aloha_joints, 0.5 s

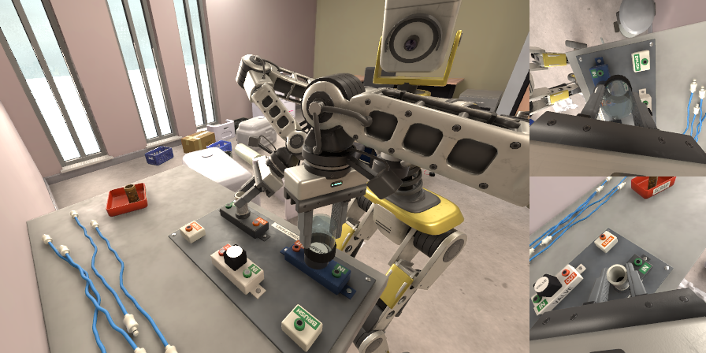R joints 113 18 -120 124 -127 87 129, 455 -93 85, 74 -22 -64, -29 -96 0, 29. L joints 103 47 -84 110 103 -100 152, 399 176 157, 0 0 -100, 100 -5 0, 46. Torso joints 365. Base. Camera 593 417 426, -34 -81 -47, -91 40 -4
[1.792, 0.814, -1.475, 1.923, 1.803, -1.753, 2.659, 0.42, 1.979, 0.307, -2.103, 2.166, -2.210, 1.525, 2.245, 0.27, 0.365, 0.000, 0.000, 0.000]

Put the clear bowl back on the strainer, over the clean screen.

[1.792, 0.812, -1.475, 1.918, 1.803, -1.754, 2.656, 0.33, 1.944, 0.297, -2.124, 2.153, -2.247, 1.519, 2.264, 0.18, 0.364, 0.000, 0.000, 0.000]
